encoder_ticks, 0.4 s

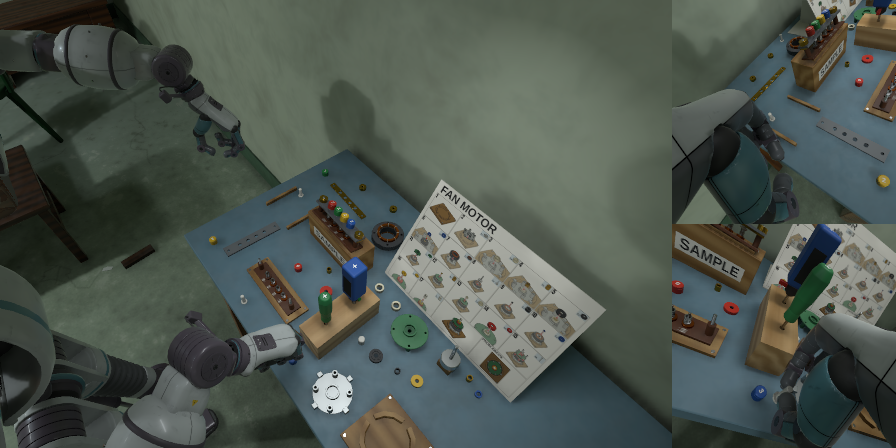R joints -15 24 -15 143 -7 -80 35, 364 -187 78, 5 0 -100, 99 -13 5, 0, tips 24 44 133, 28 69 136, 9 54 87. L joints 34 79 -40 117 87 -56 4, 487 368 186, -29 -10 -95, -84 50 21, 8, tips 24 -38 133, 26 -78 135, 9 -54 93. Torso joints 563. Base. Camera 286 -554 999, 32 53 -79, 84 -55 -2
1876,2322,1876,3675,1967,1143,2451,0,24,44,133,28,69,136,9,54,87,2435,2950,1590,3374,3032,1408,2096,8,24,-38,133,26,-78,135,9,-54,93,563,0,0,2048

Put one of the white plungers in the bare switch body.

1961,2247,1744,3640,1891,1094,2417,1,25,45,132,28,68,135,9,54,86,2435,2948,1589,3372,3032,1407,2096,8,24,-38,133,26,-78,135,8,-54,92,564,0,0,2048
